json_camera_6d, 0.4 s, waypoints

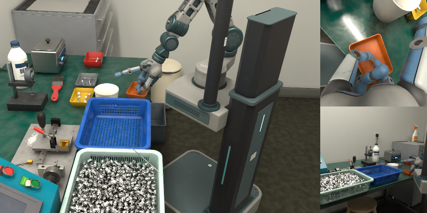R -97 -83 1550, -52 78 35, -24 -53 82, 8, tips 0 -16 158, 126 0 136, 0 11 158, 23 0 98. Camera 1546, 6 -84 -53
{"arm": {"position": [-0.097, -0.083, 1.550], "rotation": [-0.818, -0.343, -0.462, -0.239, -0.527, 0.816], "gripper": 0.008, "thumb": [0.000, -0.016, 0.158], "index": [0.126, 0.000, 0.136], "middle": [0.000, 0.011, 0.158], "ring": [0.023, 0.000, 0.098]}}

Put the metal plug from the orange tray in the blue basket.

{"arm": {"position": [-0.096, -0.091, 1.545], "rotation": [-0.817, -0.340, -0.465, -0.244, -0.526, 0.814], "gripper": 0.000, "thumb": [0.000, -0.008, 0.154], "index": [0.126, 0.000, 0.135], "middle": [0.000, 0.004, 0.154], "ring": [0.023, 0.000, 0.098]}}
